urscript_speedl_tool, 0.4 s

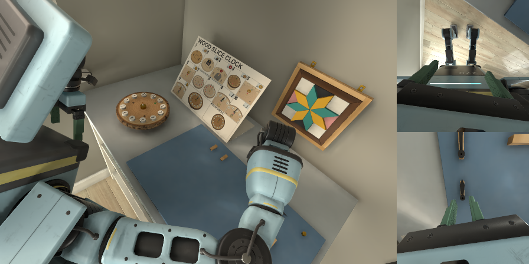R 258 572 351, 0 100 1, -62 0 -78, 29. L -329 448 392, -16 93 -34, 80 -8 -59, 110. Base. Camera 624, 9 73 68, 99 -12 0

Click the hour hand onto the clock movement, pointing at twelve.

speedl(in_tool([0.000, -0.003, 0.024, 0.00, 0.00, -0.10]), a=5) # right
rq_move(189) # right
speedl(in_tool([0.000, 0.000, 0.000, 0.00, 0.00, 0.00]), a=5) # left
rq_move(0) # left
set_base([0.000, 0.000, 0.000])
